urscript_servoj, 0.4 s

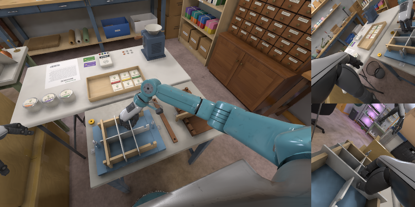R joints 47 19 -52 79 76 -69 -55, 458 -27 69, -4 8 -100, -3 100 8, 0, tips 15 39 124, 23 53 125, 6 53 125. L joints 12 34 12 132 47 -98 0, 413 313 218, 1 0 -100, -94 34 0, 96, tips 15 12 123, 21 -106 124, 4 -106 125. Torso joints 323. Base. Camera 133 -27 622, 58 -22 -79, -36 -93 0
servoj([0.8176, 0.3352, -0.9100, 1.3751, 1.3288, -1.1985, -0.9622]) # right
rq_move(255) # right
set_thumb([0.015, 0.039, 0.124]) # right
set_index([0.023, 0.053, 0.125]) # right
set_middle([0.006, 0.053, 0.125]) # right
servoj([0.2147, 0.5884, 0.2101, 2.2978, 0.8218, -1.7097, -0.0020]) # left
rq_move(0) # left
set_thumb([0.015, 0.012, 0.123]) # left
set_index([0.021, -0.106, 0.124]) # left
set_middle([0.004, -0.106, 0.125]) # left
set_torso([0.323])
set_base([0.000, 0.000, 0.0000])

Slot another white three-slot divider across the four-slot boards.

servoj([0.8039, 0.3219, -0.9141, 1.3333, 1.3265, -1.1767, -0.9998]) # right
rq_move(254) # right
set_thumb([0.016, 0.053, 0.118]) # right
set_index([0.022, 0.045, 0.122]) # right
set_middle([0.006, 0.045, 0.122]) # right
servoj([0.2152, 0.5884, 0.2097, 2.2970, 0.8217, -1.7096, -0.0022]) # left
